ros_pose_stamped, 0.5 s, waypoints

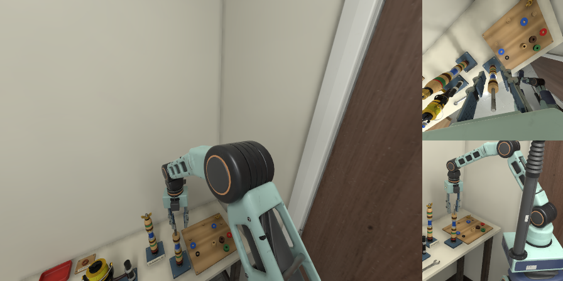R 416 396 214, 0 0 -100, 33 -95 0, 41. Base. Camera 10 156 799, 90 21 -38, 22 -97 0
pose: {position: {x: 0.4158, y: 0.3963, z: 0.2143}, orientation: {x: 0.986, y: 0.165, z: -0.001, w: 0.001}}
gripper: {position: 0.0415}
base: {forward: 0.0000, left: 0.0000, turn_left: 0.000}

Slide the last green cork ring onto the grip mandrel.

pose: {position: {x: 0.4853, y: 0.2750, z: 0.1187}, orientation: {x: 0.986, y: 0.165, z: 0.001, w: 0.000}}
base: {forward: -0.0001, left: -0.0001, turn_left: 0.000}
